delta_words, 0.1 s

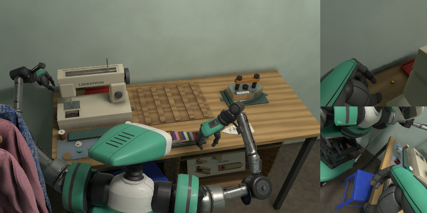R 250 1101 969, 0 100 -1, -98 0 -20, 40, tips 15 19 124, 23 75 126, 6 74 126, -10 40 66, -21 39 60. L -506 1079 1319, 47 88 6, 13 0 -99, 12, tips 15 -28 124, 15 -65 125, 6 -44 74, -10 -40 66, -21 -39 60. Base. Camera 1986, 3 67 74, 100 -4 0

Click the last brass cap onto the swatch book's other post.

R right 0 open 1t500500500i500500500m500500500r500500500l500500500 L right 16 down 13 away 21 tipaway 1 tipright 6 close 1t500500500i500500500m500500500r500500501l500500501 B500500500
